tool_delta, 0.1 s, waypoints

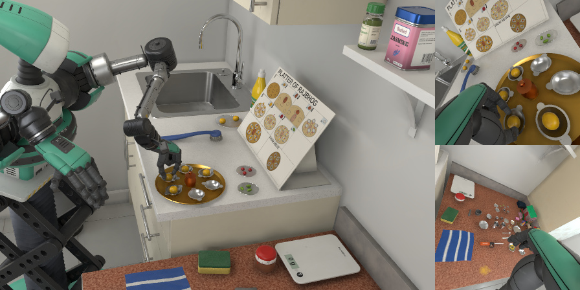R -264 564 759, 0 100 0, 96 0 -28, 96, tips 15 -12 123, 21 106 124, 4 106 125, -13 107 122, -28 104 102. L -107 781 1170, 0 100 2, -73 1 -69, 14, tips 15 -26 124, 15 -65 125, 7 -44 72, -10 -40 65, -21 -39 58. Base. Camera 813, 3 50 87, 100 -6 0

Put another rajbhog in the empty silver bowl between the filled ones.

R500500500t500500500 L498496483500500500507t500505500i500493500m500500500r500500500l500500501 B500500500
